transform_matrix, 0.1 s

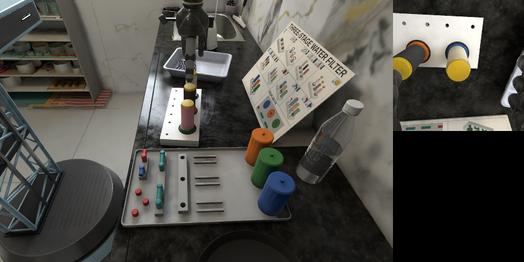R 683 90 173, 0 3 -100, 15 99 3, 152, tips 0 -90 176, 30 87 180, 0 87 179, -30 88 178. Base. Camera 618 -618 516, 9 72 -69, 99 -10 3
matrix: -0.988 0.151 -0.004 0.683 0.151 0.988 0.032 0.090 0.009 0.031 -0.999 0.173; gripper: 0.152; thumb: 0.000 -0.090 0.176; index: 0.030 0.087 0.180; middle: 0.000 0.087 0.179; ring: -0.030 0.088 0.178
base: 0.000 0.000 0.000

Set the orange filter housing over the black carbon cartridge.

matrix: -0.991 0.134 -0.005 0.690 0.134 0.990 0.032 0.079 0.009 0.031 -0.999 0.179; gripper: 0.137; thumb: 0.000 -0.080 0.176; index: 0.030 0.079 0.178; middle: 0.000 0.077 0.179; ring: -0.030 0.079 0.178
